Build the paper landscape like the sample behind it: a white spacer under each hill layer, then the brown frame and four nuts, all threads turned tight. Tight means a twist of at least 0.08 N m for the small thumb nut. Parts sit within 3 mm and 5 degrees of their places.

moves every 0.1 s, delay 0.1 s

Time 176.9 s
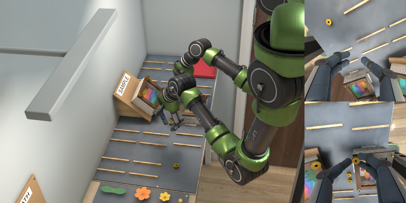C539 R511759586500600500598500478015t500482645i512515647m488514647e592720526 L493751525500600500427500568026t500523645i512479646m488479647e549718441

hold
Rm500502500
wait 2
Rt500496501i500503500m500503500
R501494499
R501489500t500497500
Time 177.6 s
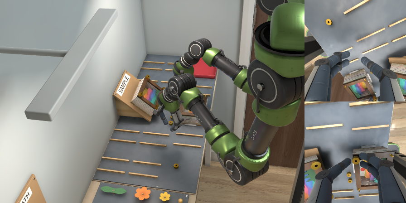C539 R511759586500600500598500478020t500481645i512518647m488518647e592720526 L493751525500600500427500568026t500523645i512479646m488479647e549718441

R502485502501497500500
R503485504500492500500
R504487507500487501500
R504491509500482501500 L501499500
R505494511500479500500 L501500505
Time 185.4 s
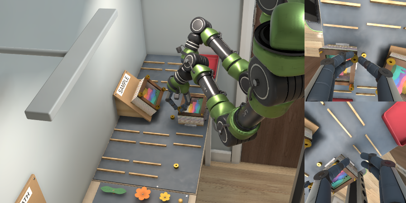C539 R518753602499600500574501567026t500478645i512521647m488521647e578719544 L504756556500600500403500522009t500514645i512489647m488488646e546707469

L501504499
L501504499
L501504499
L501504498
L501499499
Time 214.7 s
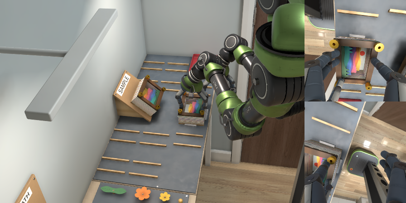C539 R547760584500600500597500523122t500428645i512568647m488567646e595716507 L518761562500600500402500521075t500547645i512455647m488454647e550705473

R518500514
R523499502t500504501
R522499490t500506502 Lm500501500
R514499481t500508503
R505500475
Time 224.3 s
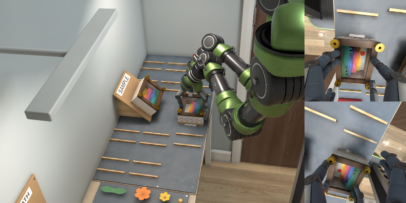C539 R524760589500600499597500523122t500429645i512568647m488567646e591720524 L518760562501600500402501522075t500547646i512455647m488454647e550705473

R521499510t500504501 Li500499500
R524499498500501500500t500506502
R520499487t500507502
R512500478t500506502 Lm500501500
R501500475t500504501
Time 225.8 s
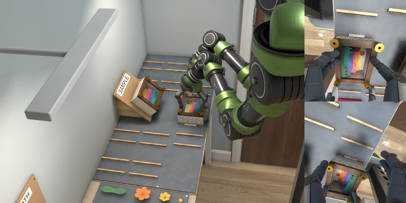C539 R527760594499600499598501522126t500425644i512568647m488567646e590720525 L517760562500600500402500522075t500546645i512454646m488454647e550706473

R512499478t500507502 Lm500501500
R502500474t500506502
R490500478
R482500489
R479500502t500498499
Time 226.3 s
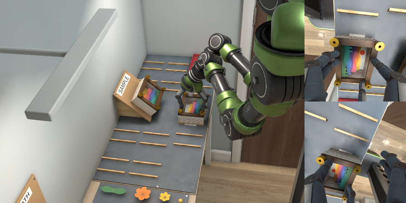C539 R531760586500600500598500521116t500435647i512568647m488567646e594719519 L518760562500600500402500522075t500547645i512455646m488455646e551706473

R482500513t500496498
R490499521t500494498
R500499525t500495498
R513499519t500499500 L500502499
R521499510
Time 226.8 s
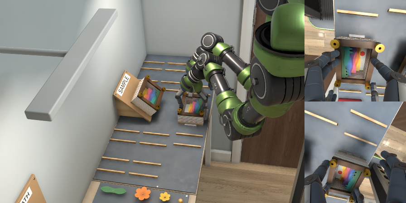C539 R524760591500600499597500522123t500428644i512568647m488567646e590720525 L517760562501600500402500522075t500546645i512454646m488455646e550706473

R524499498t500504502
R521499487t500506502
R512500479t500506502
R502500474 Li500501501
R490500478 Lt500501500
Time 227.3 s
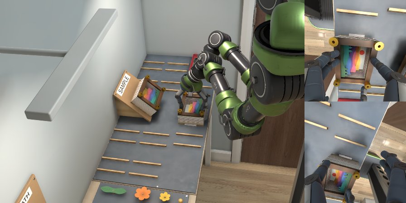C539 R532760591499600500598501519119t500432646i512568647m488567646e592719520 L517761562500600500402500522075t500546645i512454646m488455646e550706473

R482499489
R479500501t500497499 Lm500499500
R483500512t500497499
R490499521t500495499 Li500499500
R501499525t500497499
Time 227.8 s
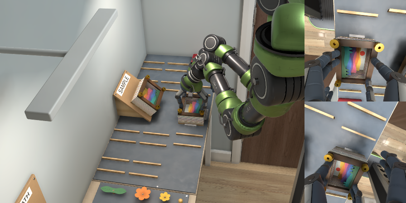C539 R525760586500600499597500523118t500433646i512568647m488567646e592719522 L518760562501600500402501522075t500547645i512456647m488455646e550705473

R513499522
R519500515t500503501 Li500499500
R515499507t500505502
Rt500505502
R503499500t500502501
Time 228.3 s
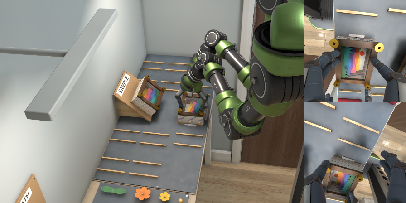C539 R529760595500600499598501522122t500429645i512568647m488567646e589720525 L517760562500600500402500522075t500547645i512455646m488455646e550706473

Lt500499500
hold
Li500499501
R502499497 Li500499501
R503499494
R504499493 Lt500500501
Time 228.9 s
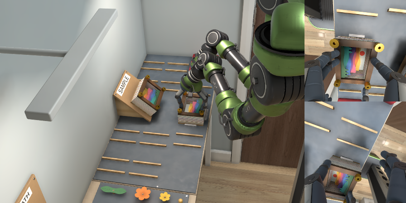C539 R530760594500600499598500521120t500431646i512568647m488567646e589720525 L517760562501600500402501522075t500546645i512455647m488454646e550706473

R504499493
R505500493
R505500492t500499499
R505500492t500499499
R503500492
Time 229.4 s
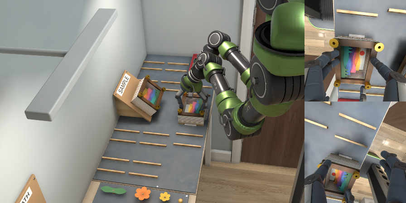C539 R532760592500600499598500521119t500432646i512568647m488567646e591719522 L517761562500600500402500522076t500547646i512454647m488454646e550706473

R502499492
R501499492 Lm500502501
R501499492 Lt500496499i500503499m500504500
R499500493t500498500 Lt500495499i500504499m500505500
R498500493
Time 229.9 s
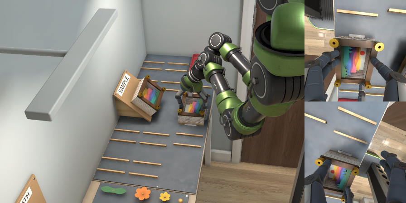C539 R532760589500600499598500521119t500432645i512568647m488567646e593719520 L517761562501600500402501522073t500545646i512455647m488455647e550706473

R497499493
R496499494 Lt500498500m500502500
R495500495t500498499 Lt500497500i500502500m500502500
R494500496t500497499 Lt500500501i500499500m500498500
R493500497
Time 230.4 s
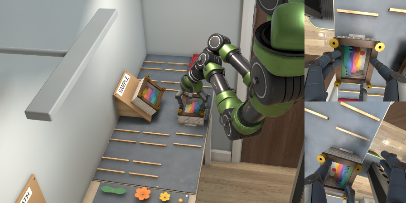C539 R530760586500600499598500522118t500432646i512568647m488567646e594719519 L518761562501600500402501522069t500544645i512458646m488459646e550706473

R493499498 Lt500498500i500500501m500501501
R494499498t500498499
R494499500
R494499502 Lm500501500
R494499503 Lt500499500
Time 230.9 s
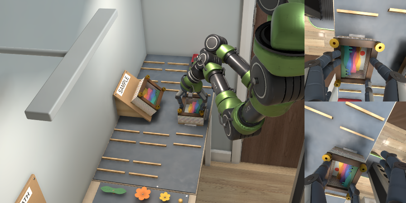C539 R527760586500600499598500522120t500431645i512568647m488567646e593719520 L517761562501600500402501522069t500544646i512457647m488458647e550706473

R495499503
R496499504t500501500
R497499504 Lt500501500i500498500m500496500
R497499505 Lt500498500i500501500m500500501
R498499506 Lt500501500i500498500m500496500
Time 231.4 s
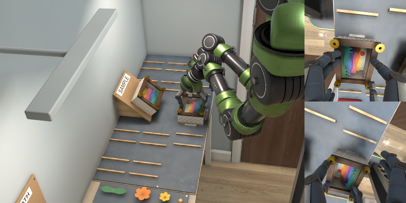C539 R525760588500600499598500522121t500430645i512568647m488567646e592719523 L517761562501600500402501522070t500545646i512457646m488458646e550706473

R500500506
R501500506t500501501 Lt500498500i500501500m500501500
R502500506 Lt500501500i500499500m500498500
R503499506 Lt500498499i500501500m500502500
R504499505
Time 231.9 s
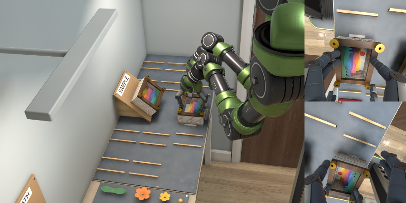C539 R525760591500600499598500521121t500430645i512568647m488567646e590720525 L517761562501600500402501522071t500545646i512456646m488457646e550706473

R505499504 Lt500498500
R506499503
R507499503t500504501
R507499502
R508499501t500504501
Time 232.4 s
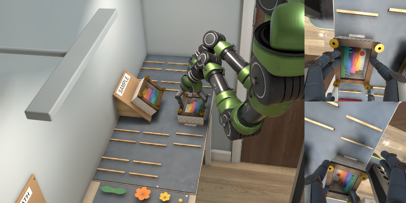C539 R527760593500600499598500521122t500429645i512568647m488567646e590720525 L517761562501600500402501522070t500544645i512456646m488457646e550706473

R508499499t500504501
R508500498
R507500496
R507499495
R507499494
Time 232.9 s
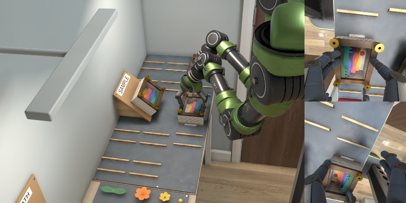C539 R530760594500600500598500521119t500432646i512568647m488567646e590720524 L517761562501600500402501522070t500544646i512457646m488457646e550706473

R506499493
R505500492t500499500
R504500492
R503500491t500497500
R502499491
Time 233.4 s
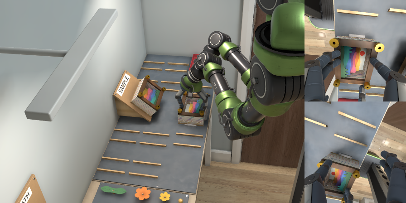C539 R532760591500600499598500521117t500433646i512568647m488567646e591719521 L518761562501600500402501522070t500544646i512457646m488458646e550706473

R501499492t500497499
R499499493
R498499492t500496498
R497499492
R497499493t500496498
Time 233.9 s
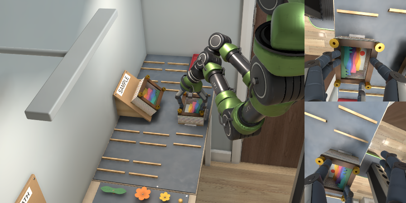C539 R532760588500600499598500521118t500433646i512568647m488567646e593719519 L517761562501600500402501522070t500545646i512457646m488458646e550706473

R495499494t500495498
R494499495
R494499497t500494498
R493499498t500495499
R493499499
